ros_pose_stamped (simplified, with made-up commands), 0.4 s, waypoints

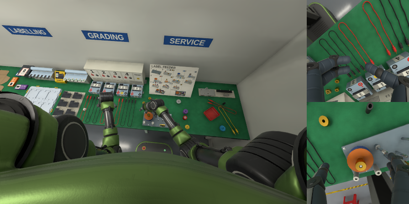R 411 81 95, -1 1 -100, -23 -97 0, 126, tips 0 -75 145, 12 74 147, -12 74 147. L 425 380 168, 0 0 -100, 65 76 0, 28, tips 0 23 129, 12 -22 131, -12 -22 130. Base. Camera 94 7 1010, 42 4 -91, 10 -100 0
right_pose: {position: {x: 0.4112, y: 0.0808, z: 0.0951}, orientation: {x: -0.993, y: 0.116, z: 0.006, w: 0.002}}
right_gripper: {position: 0.1261}
right_thumb: {thumb_x: 0.0000, thumb_y: -0.0752, thumb_z: 0.1453}
right_index: {index_x: 0.0115, index_y: 0.0742, index_z: 0.1465}
right_middle: {middle_x: -0.0115, middle_y: 0.0741, middle_z: 0.1466}
left_pose: {position: {x: 0.4249, y: 0.3796, z: 0.1677}, orientation: {x: -0.344, y: -0.939, z: 0.001, w: 0.001}}
left_gripper: {position: 0.0277}
left_thumb: {thumb_x: 0.0000, thumb_y: 0.0227, thumb_z: 0.1290}
left_index: {index_x: 0.0115, index_y: -0.0223, index_z: 0.1307}
left_middle: {middle_x: -0.0115, middle_y: -0.0218, middle_z: 0.1305}
base: {forward: 0.0000, left: 0.0000, turn_left: 0.000}

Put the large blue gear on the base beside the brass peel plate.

right_pose: {position: {x: 0.4111, y: 0.0807, z: 0.0952}, orientation: {x: -0.993, y: 0.116, z: 0.006, w: 0.002}}
right_thumb: {thumb_x: 0.0000, thumb_y: -0.0747, thumb_z: 0.1453}
right_index: {index_x: 0.0115, index_y: 0.0739, index_z: 0.1463}
right_middle: {middle_x: -0.0115, middle_y: 0.0739, middle_z: 0.1463}
left_pose: {position: {x: 0.4247, y: 0.3796, z: 0.1678}, orientation: {x: -0.345, y: -0.939, z: 0.002, w: 0.002}}
left_gripper: {position: 0.0278}
left_thumb: {thumb_x: 0.0000, thumb_y: 0.0228, thumb_z: 0.1289}
left_index: {index_x: 0.0115, index_y: -0.0219, index_z: 0.1307}
left_middle: {middle_x: -0.0115, middle_y: -0.0211, middle_z: 0.1304}
base: {forward: 0.0036, left: 0.0000, turn_left: 0.000}
